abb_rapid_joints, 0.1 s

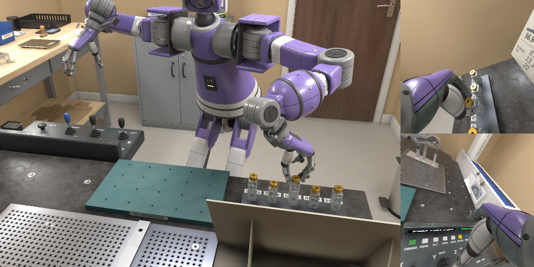R joints 119 97 -64 143 80 -91 61, 351 -332 272, 0 0 -100, 95 -30 0, 96, tips 15 -12 123, 21 106 124, 4 106 125, -13 107 122. L joints 117 70 -101 97 76 -115 157, 407 456 116, 1 0 -100, 66 -75 0, 21, tips 16 -29 125, 23 -65 126, 7 -65 126, -10 -40 66. Torso joints 441. Camera 1225 640 695, -76 -44 -48, -50 87 -1
T_ROB_R: MoveAbsJ [118.7,96.7,-64.2,142.8,80.3,-91.1,61.4], vmax, fine, tool0;
T_ROB_R: g_MoveTo 96.0;
T_ROB_R: Set_thumb [15.0,-12.0,123.1];
T_ROB_R: Set_index [21.1,105.7,124.2];
T_ROB_R: Set_middle [4.0,106.3,125.3];
T_ROB_R: Set_ring [-12.5,106.7,121.6];
T_ROB_L: MoveAbsJ [117.1,69.5,-100.8,97.5,75.7,-115.4,157.2], vmax, fine, tool0;
T_ROB_L: g_MoveTo 21.1;
T_ROB_L: Set_thumb [15.6,-28.6,124.6];
T_ROB_L: Set_index [23.5,-64.6,125.5];
T_ROB_L: Set_middle [6.6,-64.7,125.6];
T_ROB_L: Set_ring [-9.9,-40.0,65.7];
Set_torso [441.3];

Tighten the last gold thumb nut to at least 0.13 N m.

T_ROB_L: MoveAbsJ [117.1,70.0,-100.9,98.4,74.9,-115.2,156.0], vmax, fine, tool0;
T_ROB_L: g_MoveTo 12.5;
T_ROB_L: Set_thumb [14.6,-33.6,124.6];
T_ROB_L: Set_index [23.5,-58.6,125.5];
T_ROB_L: Set_middle [6.6,-58.7,125.6];
T_ROB_L: Set_ring [-9.9,-40.1,65.3];
